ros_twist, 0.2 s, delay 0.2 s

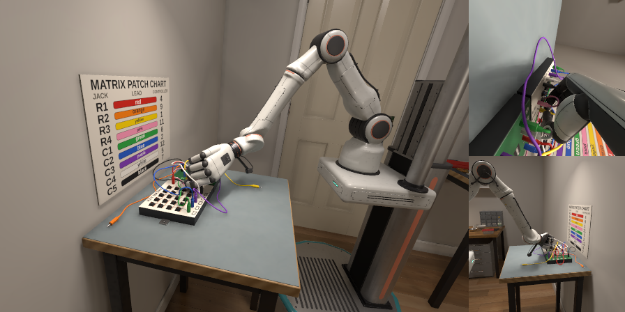R 752 179 55, 88 -7 -47, 8 100 -1, 0, tips 22 54 156, 26 76 159, 9 64 89, -15 62 79, -31 59 72. Base. Camera 586 862 413, 0 -94 -34, -100 -3 9

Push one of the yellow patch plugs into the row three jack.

twist: {linear: {x: 0.000, y: 0.000, z: 0.000}, angular: {x: 0.00, y: 0.00, z: 0.00}}
gripper: {position: 0.000}
thumb: {thumb_x: 0.000, thumb_y: 0.000, thumb_z: 0.000}
index: {index_x: 0.000, index_y: 0.000, index_z: 0.000}
middle: {middle_x: 0.000, middle_y: 0.000, middle_z: 0.000}
ring: {ring_x: 0.000, ring_y: 0.000, ring_z: 0.000}
little: {little_x: 0.000, little_y: 0.000, little_z: 0.000}
cmd_vel: {linear: {x: 0.000, y: 0.000}, angular: {z: 0.00}}
